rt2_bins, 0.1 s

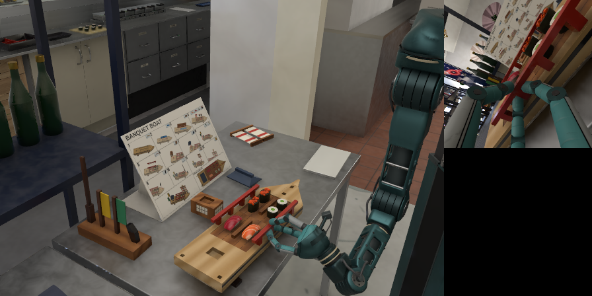R 411 32 93, 76 -64 -7, -5 5 -100, 15, tips 0 -16 153, 13 8 153, -14 8 152. Base. Camera 607 962 831, -4 -89 -46, -100 4 2

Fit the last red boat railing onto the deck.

0 128 128 128 128 128 128 225 128 126 128 129 128 128 127 129 128 128 128 128
